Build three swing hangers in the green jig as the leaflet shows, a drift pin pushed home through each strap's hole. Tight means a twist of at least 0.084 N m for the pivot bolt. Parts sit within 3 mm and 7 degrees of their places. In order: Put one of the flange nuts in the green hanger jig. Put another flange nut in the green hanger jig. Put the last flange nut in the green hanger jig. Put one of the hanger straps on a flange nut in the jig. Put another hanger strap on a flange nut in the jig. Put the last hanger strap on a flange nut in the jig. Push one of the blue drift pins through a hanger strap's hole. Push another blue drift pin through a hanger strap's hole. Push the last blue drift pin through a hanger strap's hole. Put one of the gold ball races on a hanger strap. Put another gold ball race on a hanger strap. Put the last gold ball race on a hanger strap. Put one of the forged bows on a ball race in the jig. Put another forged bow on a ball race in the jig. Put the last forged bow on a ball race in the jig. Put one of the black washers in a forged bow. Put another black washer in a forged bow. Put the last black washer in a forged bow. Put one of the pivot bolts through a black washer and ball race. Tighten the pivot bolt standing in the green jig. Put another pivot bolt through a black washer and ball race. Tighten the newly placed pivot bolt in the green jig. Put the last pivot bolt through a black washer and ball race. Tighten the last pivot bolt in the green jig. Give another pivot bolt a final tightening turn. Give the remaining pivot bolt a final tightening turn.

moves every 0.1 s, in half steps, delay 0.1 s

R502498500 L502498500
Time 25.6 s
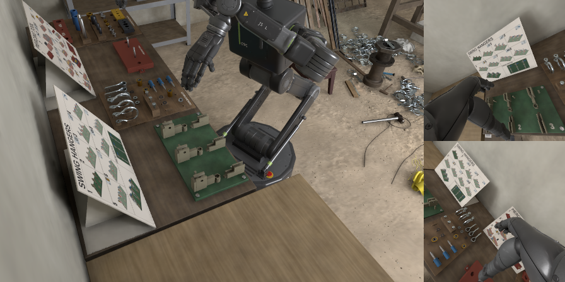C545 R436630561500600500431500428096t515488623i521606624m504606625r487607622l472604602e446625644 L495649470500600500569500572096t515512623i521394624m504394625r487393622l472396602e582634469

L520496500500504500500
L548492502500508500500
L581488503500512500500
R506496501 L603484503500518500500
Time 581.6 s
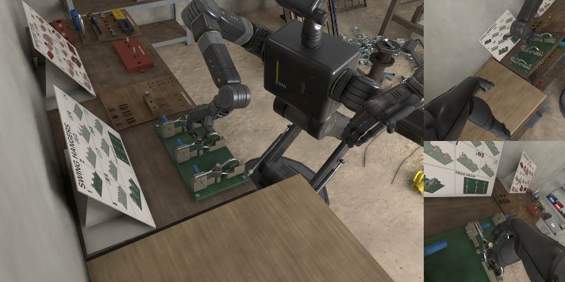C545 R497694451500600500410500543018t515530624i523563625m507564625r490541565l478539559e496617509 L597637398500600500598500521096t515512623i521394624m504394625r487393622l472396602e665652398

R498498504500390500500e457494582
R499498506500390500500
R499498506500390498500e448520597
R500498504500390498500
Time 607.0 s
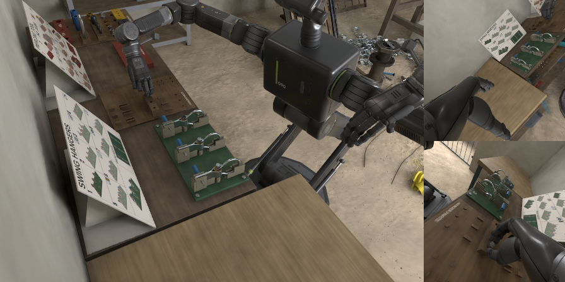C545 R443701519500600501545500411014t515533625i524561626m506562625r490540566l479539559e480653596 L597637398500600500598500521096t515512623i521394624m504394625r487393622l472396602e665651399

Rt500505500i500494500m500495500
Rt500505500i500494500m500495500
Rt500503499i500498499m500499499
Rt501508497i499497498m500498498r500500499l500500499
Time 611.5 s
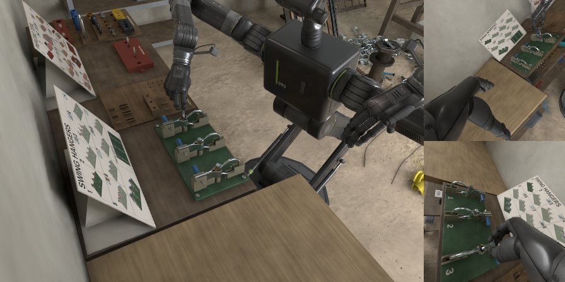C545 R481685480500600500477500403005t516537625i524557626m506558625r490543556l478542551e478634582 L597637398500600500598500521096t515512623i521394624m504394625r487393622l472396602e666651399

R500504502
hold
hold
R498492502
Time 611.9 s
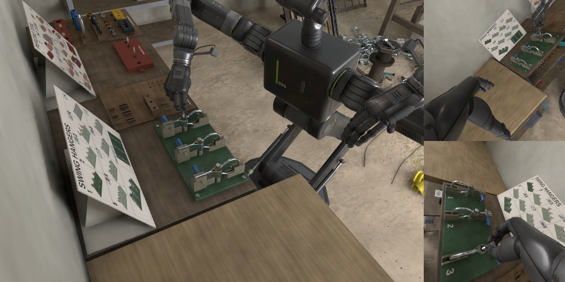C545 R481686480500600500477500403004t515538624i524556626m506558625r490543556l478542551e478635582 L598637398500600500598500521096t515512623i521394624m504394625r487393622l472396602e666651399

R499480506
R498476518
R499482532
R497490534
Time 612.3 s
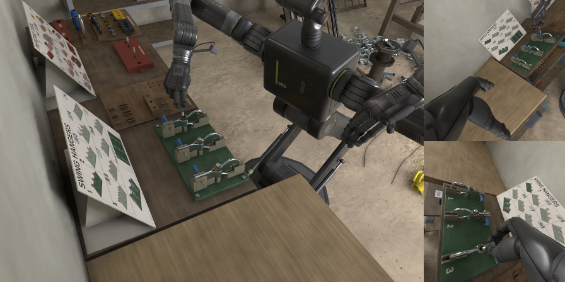C545 R481683481500600500477500403005t515538624i524556626m506559625r490543556l478542551e478635583 L597637398500600500598500521096t515512623i521394624m504394625r487393622l472396602e666651399

R498494528
R499498516
hold
hold
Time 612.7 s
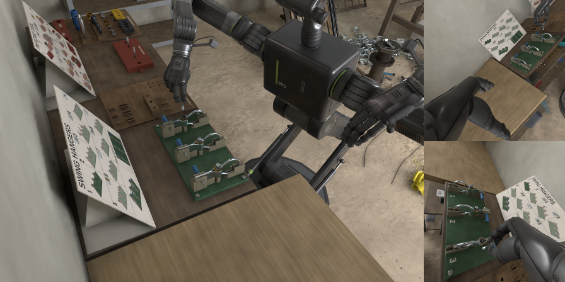C545 R481682487500600500477500403005t515538624i524556626m506559625r490543556l478542551e480638589 L597637398500600500598500521096t515512623i521394624m504394625r487393622l472396602e666651399

R500498502
hold
R500498502
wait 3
R503500486
R506502471
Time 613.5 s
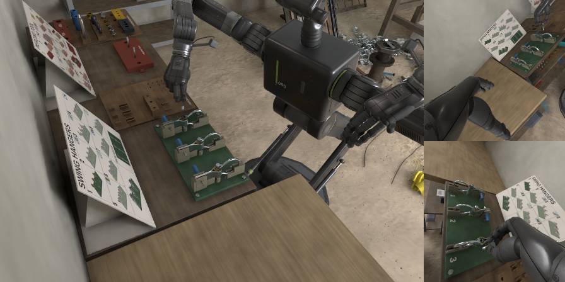C545 R481682487500600500477500403005t515538624i524556626m506559625r490543556l478542551e480638589 L597637398500600500598500521096t515512623i521394624m504394625r487393622l472396602e666651399

R505506467
R506510473e495480470
R503512486
R502512496
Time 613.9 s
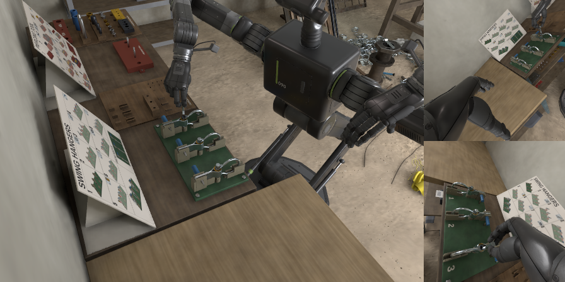C545 R482683481500600500477500403005t515538624i524556626m506559625r490543556l478542551e478634583 L597637398500600500598500521096t515512623i521394624m504394625r487393622l472396602e665651399

R500508502
hold
R500502502
R502504502
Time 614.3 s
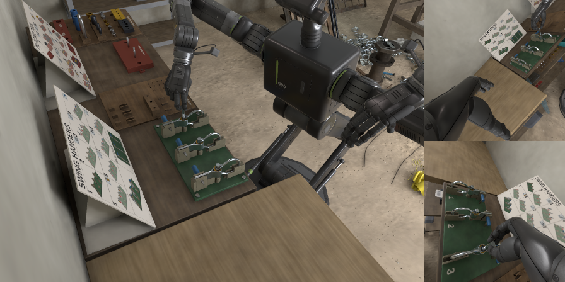C545 R482685480500600500477500403005t515538624i524556626m506559625r490543556l478542551e478634582 L597637398500600500598500521096t515512623i521394624m504394625r487393622l472396602e665651399

R500504502
hold
hold
hold
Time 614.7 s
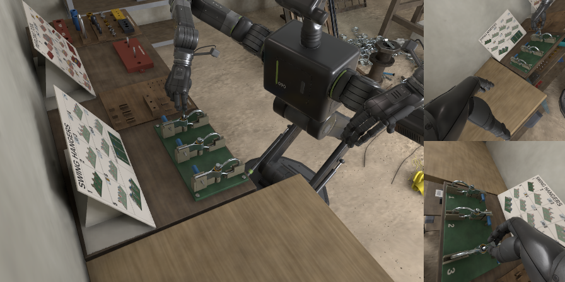C545 R482686480500600500477500403005t515538624i524556626m506559625r490543556l478542551e478634582 L597637398500600500598500521096t515512623i521394624m504394625r487393622l472396602e665651399

R502500500t502508498m500495499
R502504500
R502506500
R500506502
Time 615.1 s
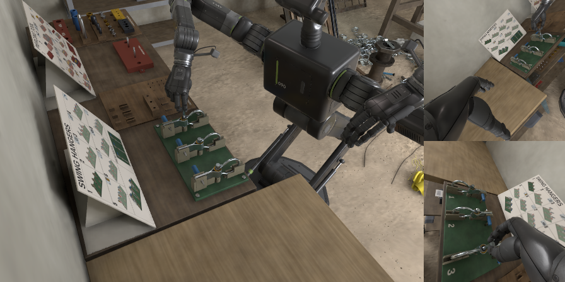C545 R482687480500600500477500403005t515538625i524556626m506558625r490543556l478542551e478634582 L597637398500600500598500521096t515512623i521394624m504394625r487393622l472396602e665651399

hold
R500500502
hold
hold
R500506502
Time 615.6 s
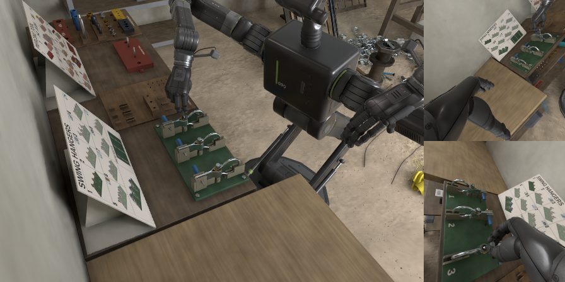C545 R482688480500600500477500403005t516538625i524556626m506558625r490543556l478542551e478635582 L597637398500600500598500521096t515512623i521394624m504394625r487393622l472396602e665651399

R500512504
R498514504
R498512504
R498508502500486500500
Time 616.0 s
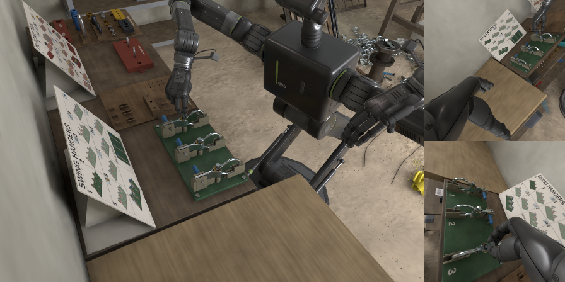C545 R482690480500600500477500403005t516538625i524556626m506558625r490543556l478542551e477636582 L597637398500600500598500521096t515512623i521394624m504394625r487393622l472396602e665651399

R500502502500472500500
R498498502500464498500
R500500502500462498500
R500500502500462500500
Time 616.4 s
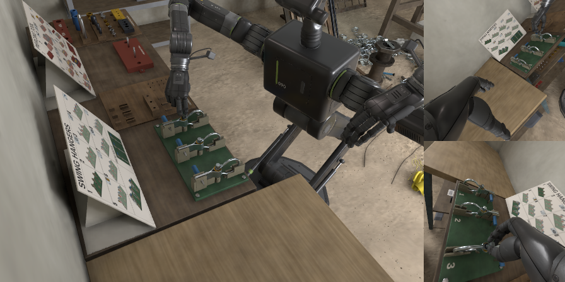C545 R482691480500600500496500400005t516538625i524556626m506558625r490543556l478542551e477638582 L597637398500600500598500521096t515512623i521394624m504394625r487393622l472396602e665651399

R500500502500462500500e495504490
R500500500498462500500
R500500500498462500500t500509497m500497498
R500502502500462500500
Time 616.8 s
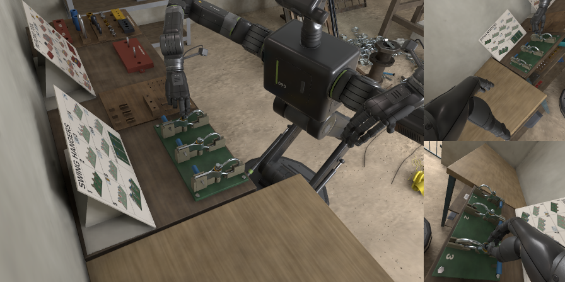C545 R482691480500600500523500403005t516538625i524556626m506558625r490543556l478542551e476640581 L597637398500600500598500521096t515512623i521394624m504394625r487393622l472396602e666651399

R498500502500464500500
R498500502500464500500
R500500502500462500500
R500500502500462500500
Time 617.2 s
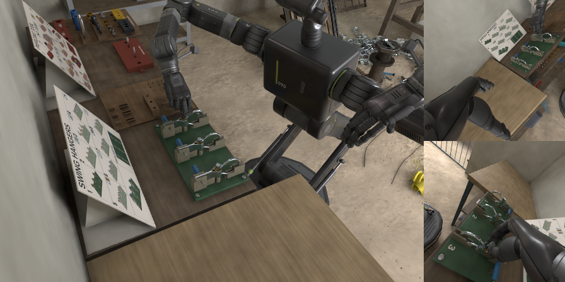C545 R481692480500600500547500412005t515538624i524556626m506559625r490543556l478542551e474643578 L597637398500600500598500521096t515512623i521394624m504394625r487393622l472396602e666651399

R500500500500464500500e492502475
R500500502500464500500
R500500502500462500500
R500498502500462500500
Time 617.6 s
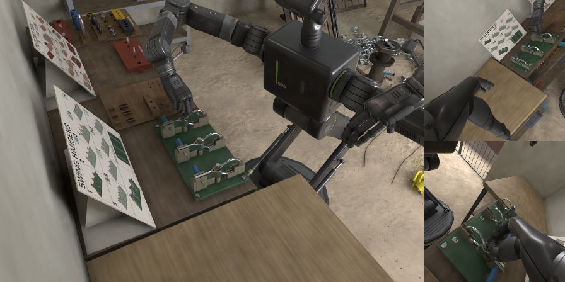C545 R481692480500600500569500427005t515538624i524556626m506559625r490543556l478542551e472644573 L597637398500600500598500521096t515512623i521394624m504394625r487393622l472396602e665651399

R500500500500462500500e491496467
R500500500500462500500
R500500502502464500500
R500500502502464500500
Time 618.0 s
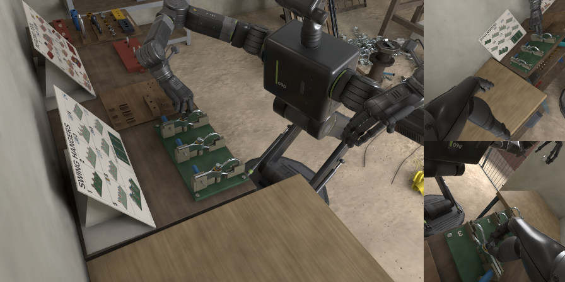C545 R481692480500600500586500449005t515538624i524556626m506559625r490543556l478542551e470644566 L597637398500600500598500521096t515512623i521394624m504394625r487393622l472396602e665651399

R500500502500464500500
R500500502500462500500
R502500502500462500500
R502500500500462500500e499494464
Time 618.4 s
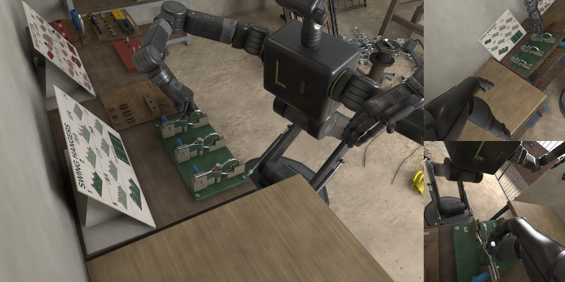C545 R481693480500600500596500473005t515538624i524556626m506559625r490543556l478542551e469645559 L597637398500600500598500521096t515512623i521394624m504394625r487393622l472396602e665651399

R500500502500462500500t502508497m499495498
R500498502500464500500
R500500502500464500500
R500500500500464500500
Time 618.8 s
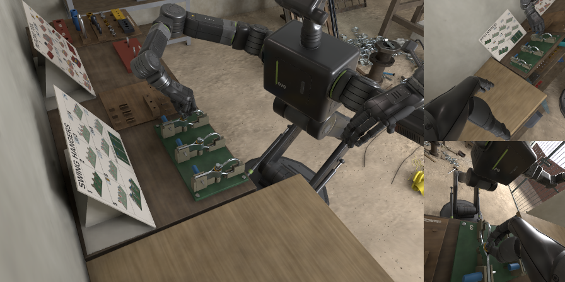C545 R481693480500600500600500499004t515538624i524556626m506558625r490543556l478542551e469645552 L597637398500600500598500521096t515512623i521394624m504394625r487393622l472396602e665651399

R500500502500462500500
R500500502500462500500e503494464
R500500502500462500500
R500498502500464500500
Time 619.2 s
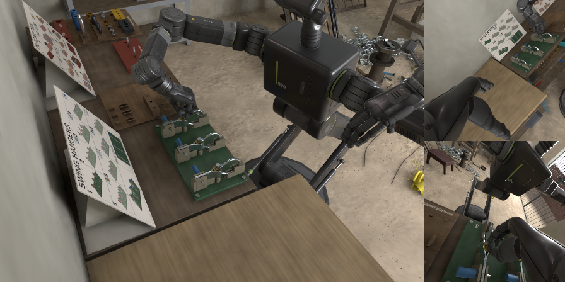C545 R481693480501600500597499525004t516538624i524557626m506558625r490543556l478542551e469645545 L597637398500600500598500521096t515512623i521394624m504394625r487393622l472396602e665652399

R502500502500464500500t500508498m501497499
R500500502500462502500
R500500502500462502500
R500500502500462500500e506494473
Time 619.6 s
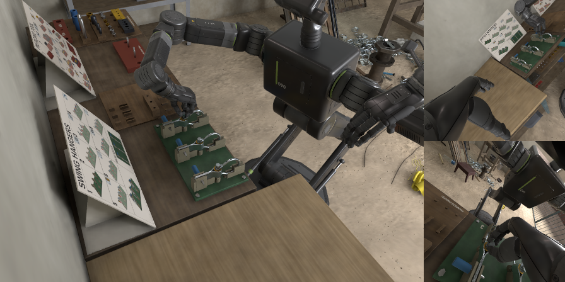C545 R481694480500600500587500550005t515538624i525556626m506558625r490543556l478542551e470645540 L597637398500600500598500521096t515512623i521394624m504394625r487393622l472396602e665652399

R502500502500464500500e508486473
R502500502500464500500e510478475
R502498502500464500500e512472479
R500500502500462500500e514470475
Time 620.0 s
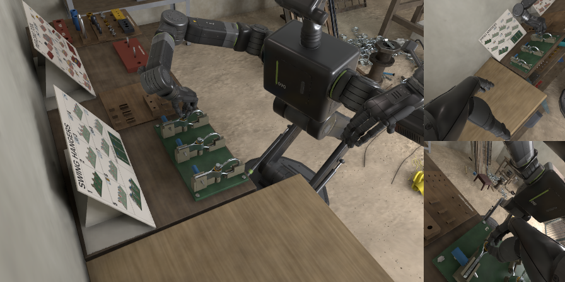C545 R481694479500600500571500571005t515538624i525556626m507558625r490543556l478542551e471642535 L597637398500600500598500521096t515512623i521394624m504394625r487393622l472396602e665651399

R500498502500464500500
R500504504500476500500
R500506502
hold
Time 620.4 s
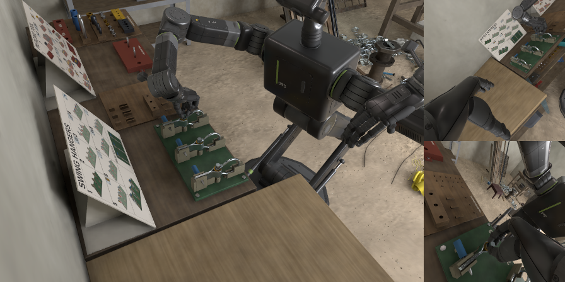C545 R481695479500600500555500584005t515538624i525556626m507558625r490543556l478542551e473639531 L598637398500600500598500521096t515512623i521394624m504394625r487393622l472396602e666651399

R500500502
hold
hold
hold
Rt502509497m499496498
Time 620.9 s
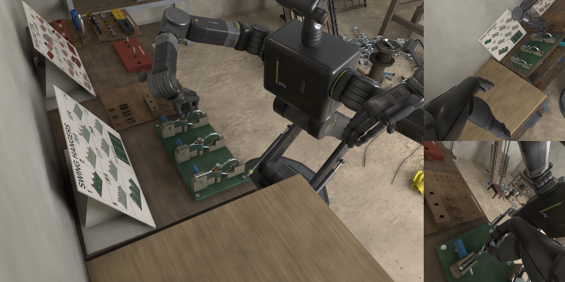C545 R481695479500600500555500584005t515538624i525556626m507558625r490543556l478542551e473639531 L597637398500600500598500521096t515512623i521394624m504394625r487393622l472396602e666651399

R500500502500508500500t502510496i498494498m499495498
R500500504500544502500t502514495i498493497m499494497
R498500504500584502500e490502543
R499500506500606500500i498492497m500494497
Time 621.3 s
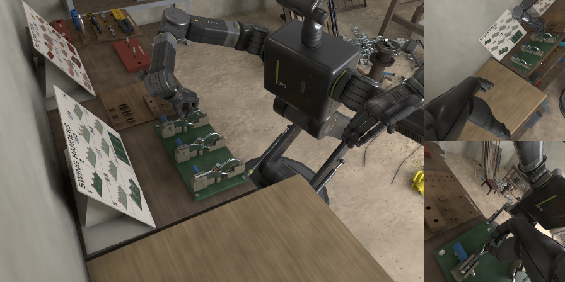C545 R481695479500600501570500571003t515538624i524556626m505558625r490543556l478542551e472640532 L598637397500600500598500521096t515512623i521394624m504394625r487393622l472396602e666651399

R498498504498610500500e489498577
R498498504498610500500
R501498506498612500500m500494498e501494598
R501498506498612500500
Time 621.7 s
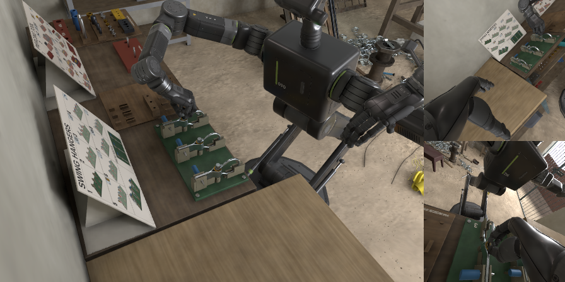C545 R481695480500600501600500502003t515539624i524556625m506557624r490543556l478542551e470640547 L597637398500600500598500521096t515512623i521394624m504394625r487393622l472396602e665652399

R502498504498612500500e511496603
R502500504498612500500
R502500504498610500500
R502500504498602500500
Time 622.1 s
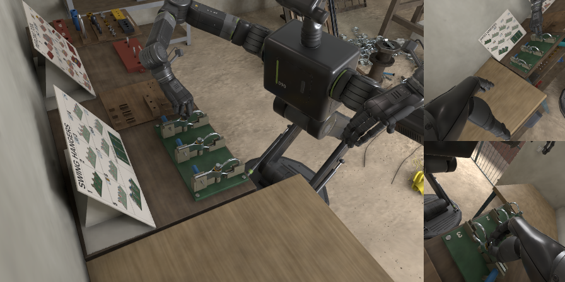C545 R481695480500600501571501430003t515539624i524556626m505557625r490543556l478542551e472639567 L597637398500600500598500521096t515512623i521394624m504394625r487393622l472396602e666651399

R502500504498594500500
R502500502498588500500
R502498502500578500500
R502500502500574500500e515474509
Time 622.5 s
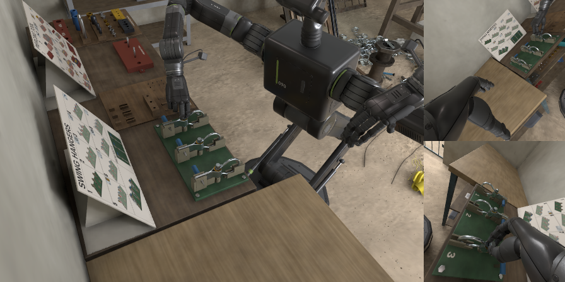C545 R481695480500600500514500401003t515539624i524556626m505557625r490543556l478542551e477636580 L597637398500600500598500521096t515512623i521394624m504394625r487393622l472396602e666651399

R502500500500574500500e502496502
R502500500500576500500e491512491
R500500500500580500500e484516475
R500500500500588502500e480506452
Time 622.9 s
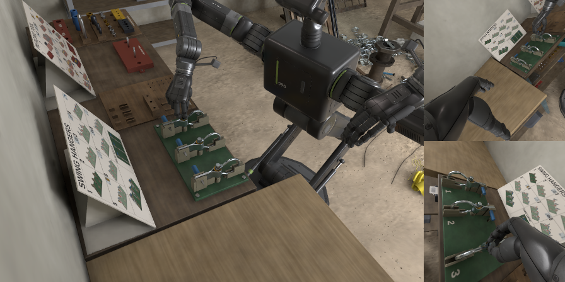C545 R482695480500600500463500407003t515539624i524556625m505557625r490543556l478542551e478634581 L597637398500600500598500521096t515512623i521394624m504394625r487393622l472396602e665651399

R500500500500598502500
R500500498500606500500
R500500498502610500500e498448384
R500500498502612500500
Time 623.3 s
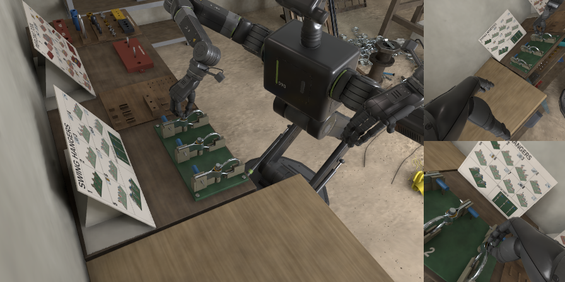C545 R482695480501600499413500451003t515539624i524556625m505557625r490543556l478542551e474632568 L597637398500600500598500521096t515512623i521394624m504394625r487393622l472396602e666651399

R500500500502614502500e517454376
R500500500502614500500e524462385
R500500500502612500500
R500500502502612500500e520492412
